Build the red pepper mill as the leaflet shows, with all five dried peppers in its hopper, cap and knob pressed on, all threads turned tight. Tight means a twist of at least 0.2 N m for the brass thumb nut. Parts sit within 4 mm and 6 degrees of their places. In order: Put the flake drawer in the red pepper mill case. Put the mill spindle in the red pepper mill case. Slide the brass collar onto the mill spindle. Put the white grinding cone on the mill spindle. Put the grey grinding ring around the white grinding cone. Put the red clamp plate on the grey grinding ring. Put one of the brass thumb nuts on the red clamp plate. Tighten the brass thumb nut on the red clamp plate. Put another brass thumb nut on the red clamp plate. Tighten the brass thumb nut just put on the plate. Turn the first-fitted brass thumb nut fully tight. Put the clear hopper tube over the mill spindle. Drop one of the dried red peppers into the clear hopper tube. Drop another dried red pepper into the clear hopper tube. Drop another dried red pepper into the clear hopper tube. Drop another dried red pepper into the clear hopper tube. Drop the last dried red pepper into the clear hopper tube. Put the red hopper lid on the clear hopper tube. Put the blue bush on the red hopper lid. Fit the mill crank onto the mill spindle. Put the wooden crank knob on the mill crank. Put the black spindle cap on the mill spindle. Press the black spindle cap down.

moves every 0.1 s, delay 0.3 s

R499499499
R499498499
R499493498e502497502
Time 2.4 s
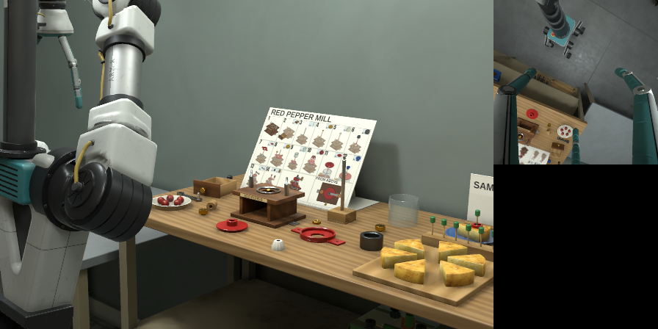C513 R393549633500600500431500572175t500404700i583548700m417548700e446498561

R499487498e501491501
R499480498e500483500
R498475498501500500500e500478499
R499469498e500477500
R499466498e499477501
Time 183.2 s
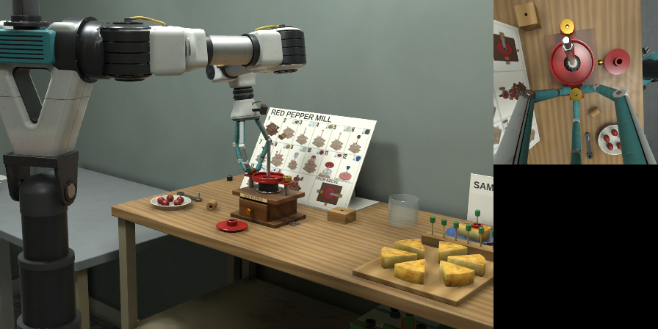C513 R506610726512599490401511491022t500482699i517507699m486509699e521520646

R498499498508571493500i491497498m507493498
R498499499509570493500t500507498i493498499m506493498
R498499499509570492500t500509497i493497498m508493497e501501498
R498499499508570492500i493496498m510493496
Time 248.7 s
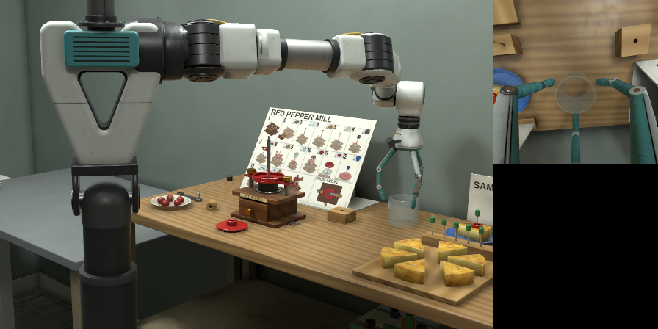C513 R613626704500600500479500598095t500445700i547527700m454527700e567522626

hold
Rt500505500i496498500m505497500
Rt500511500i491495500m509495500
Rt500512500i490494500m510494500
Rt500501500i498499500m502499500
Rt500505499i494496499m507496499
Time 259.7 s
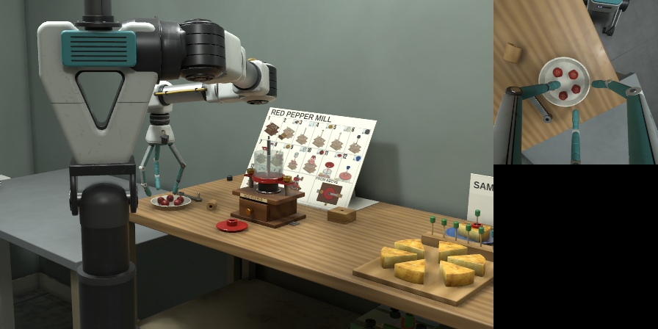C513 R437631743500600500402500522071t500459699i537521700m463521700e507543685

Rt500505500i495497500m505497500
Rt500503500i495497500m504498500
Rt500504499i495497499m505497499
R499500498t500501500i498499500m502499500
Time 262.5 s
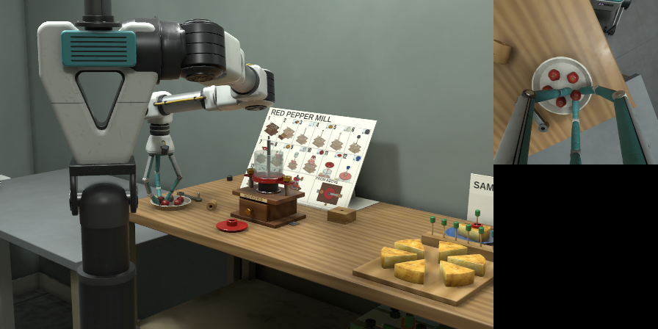C513 R437639743500600500402500522018t500485698i513507698m486508698e506547685

R511438494500504500500
R520439491500508500500
R533446487500514500500
R543455483500518500500e542478483
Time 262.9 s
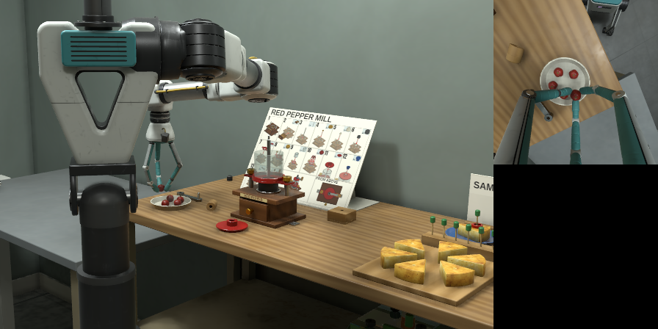C513 R438627743500600500402500522018t500485698i513507698m486508698e509541686

R551465480499521500500
R555472478499522500500
R557477478499523500500
R557479478499523499500
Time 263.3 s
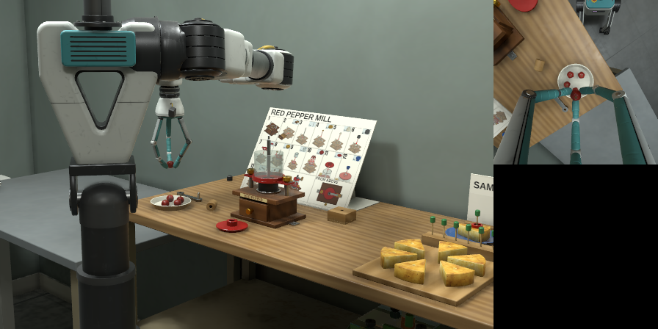C513 R447609740500600501406499535018t500485698i513507698m486508698e520533682

R557479478499523499500
R557479478500523499500
R557479477500523500500
R557479477500523500500
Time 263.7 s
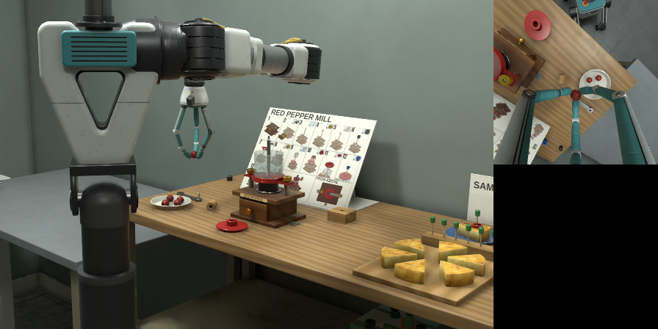C513 R466601733499600500418499558018t500485698i513507698m486508698e536529672

R557479477499523500500
R557479477499523500500
R556480478500523499500
R553484479500522499500
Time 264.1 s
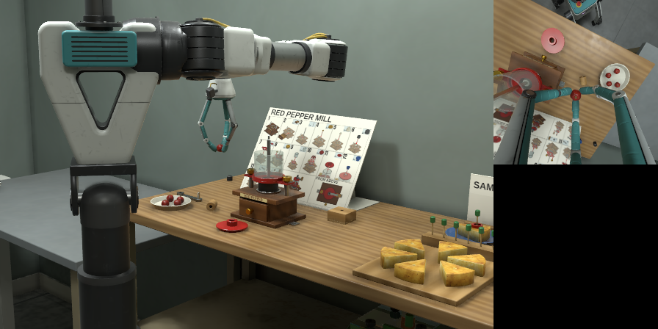C513 R486594726500600501436499577018t500485698i513507698m486508698e549525659

R543495483500518499500
R530507488499513500500
R516513492
R507513496
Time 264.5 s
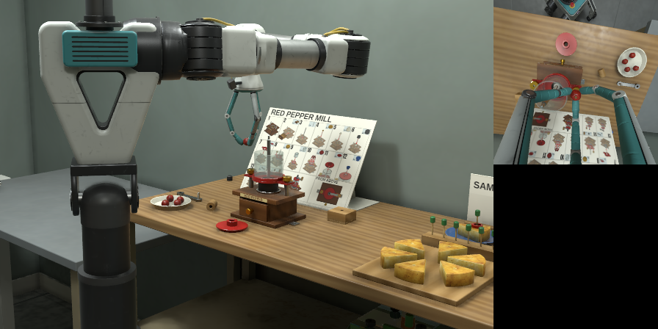C513 R505588719500600501459499591018t500485698i513507698m486508698e559522645

R501508498500501499500
R499504498
hold
R499500499
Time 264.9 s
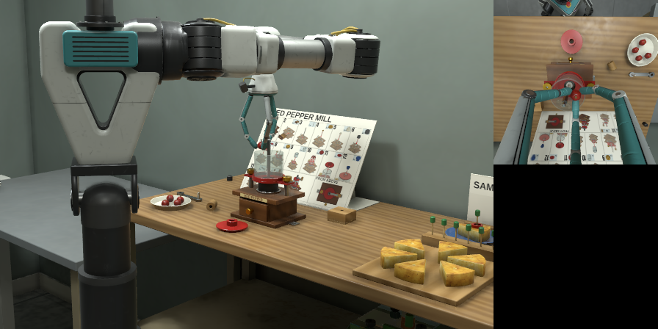C513 R513591716500600500469500595018t500485698i513507698m486508698e563522639

hold
R499499499t500508498m513494496
hold
hold
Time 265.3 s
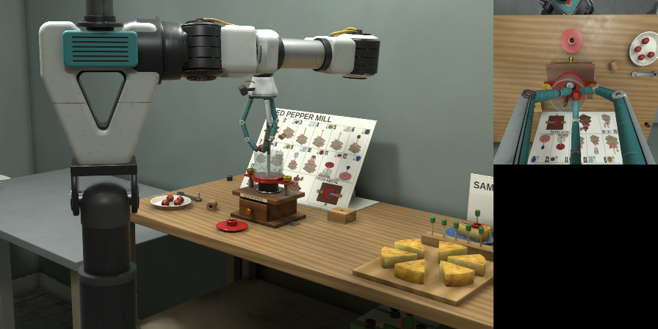C513 R513592716500600500470500595018t500485698i513507698m486508698e563522639

hold
Rt500506498i490495497m510495497
R499497498t500502499i497498499m503498499
Rt500499500i501500500m499500500
R499496499t500499500i501501500m499501500
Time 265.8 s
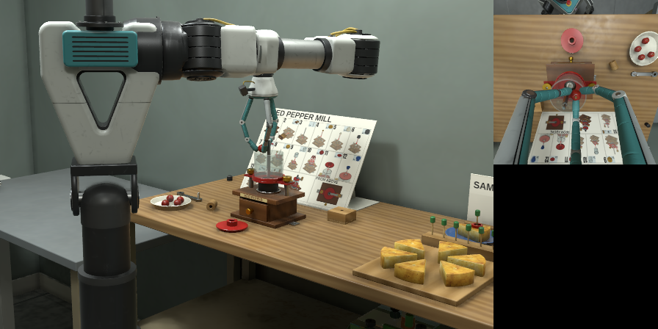C513 R513593716500600500470500595018t500485698i513507698m487508699e563522639

Rt500498500i501501500m499501500
R499495499t500498500i502501500m498501500
R497487499t500494500i505503500m495503500
R493478500t500488501i510506500m490506500
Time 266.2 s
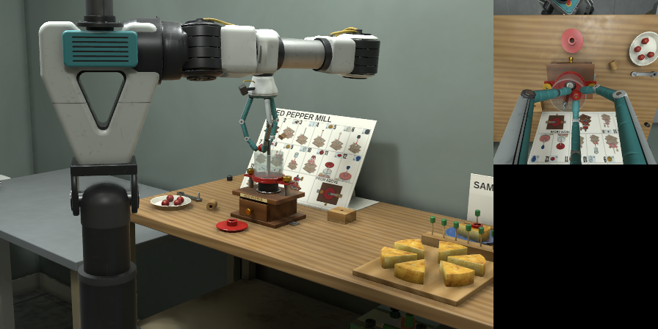C513 R513592716500600500470500595022t500483698i515508699m485509699e563522639

R478481504500498500500t500489501i510506500m490505500e494496514
R461492508500496500500
R449509512500494500500t500497500
R444523513500494500500m499501500
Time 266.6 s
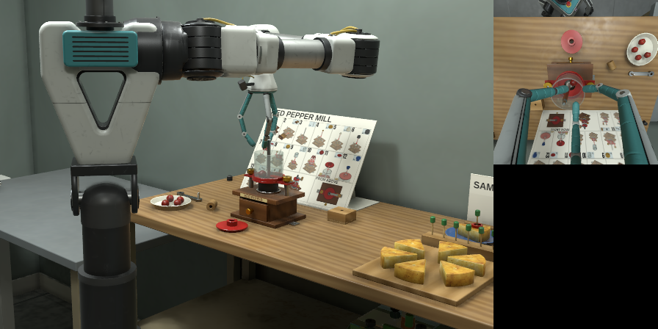C513 R512588716500600500470500595039t500474699i522513699m478513699e562521640

R443532513500494500500
R442535513500494500500
R442536513501494501500
R442536513501494501500e468518534
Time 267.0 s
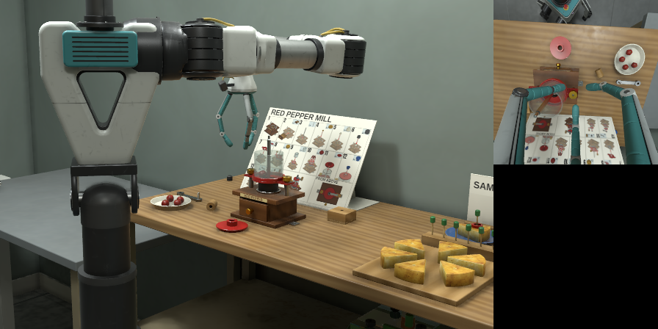C513 R496591721500600500464501593049t500469699i527515699m473515699e557522650

R442536513501494501500e466517533
R443536513501494500500e462518533
R442537513501494500500e460520531
R442537513501494500500e458521529
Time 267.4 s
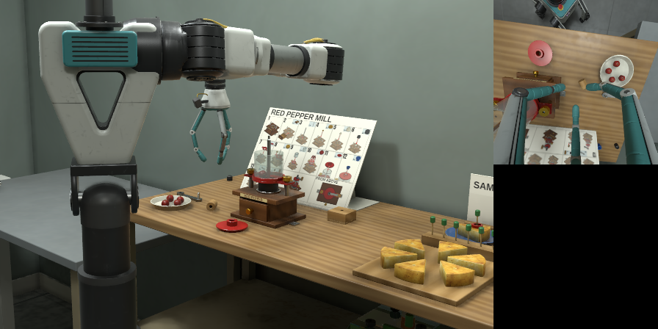C513 R477604726500600500457500590050t500469699i527515699m473516699e546529663

R443536513501494500500e456521527
R445535512500494500500
R453531511501495501500
R463528507501496501500
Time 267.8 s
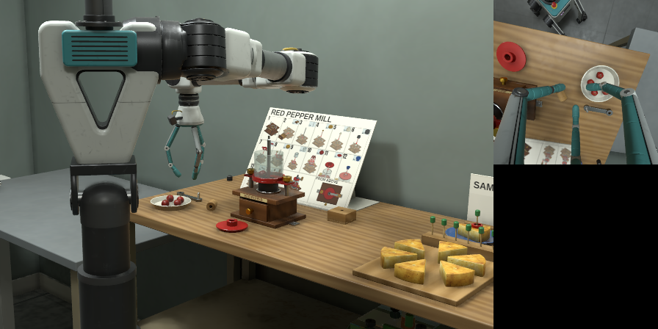C513 R458616730500600500451501587050t500469699i527515699m473516699e532535674

R477521504
R488514501
R496509500
R499505500500500500500
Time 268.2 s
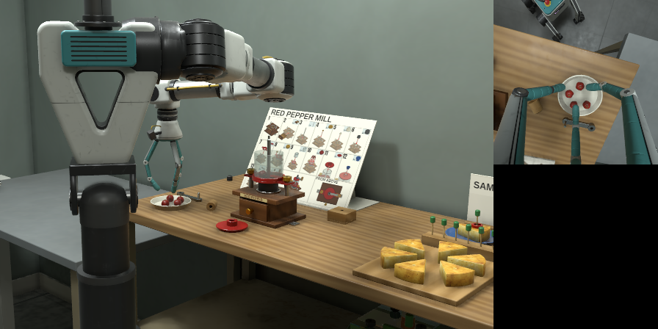C513 R443627734500600500446500584050t500469699i527515699m473516699e518541681

hold
R499500499
hold
hold
